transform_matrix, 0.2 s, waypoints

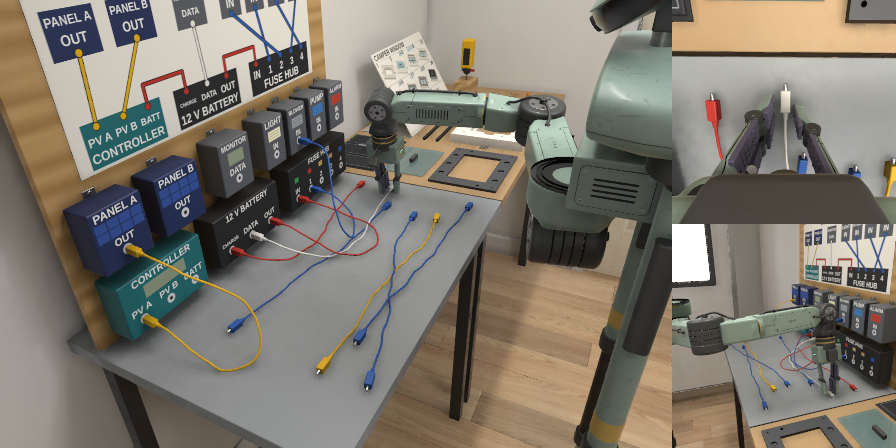R 697 -350 23, 0 -22 -98, -100 0 0, 24. Base. Camera 174 795 648, 45 -73 -51, -87 -49 -6
matrix: -0.001 -1.000 0.003 0.697 -0.975 0.000 -0.222 -0.350 0.222 -0.003 -0.975 0.023; gripper: 0.024
base: 0.000 0.000 0.000

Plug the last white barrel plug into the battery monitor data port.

matrix: 0.000 -1.000 0.002 0.697 -0.975 0.000 -0.221 -0.350 0.221 -0.002 -0.975 0.022; gripper: 0.000
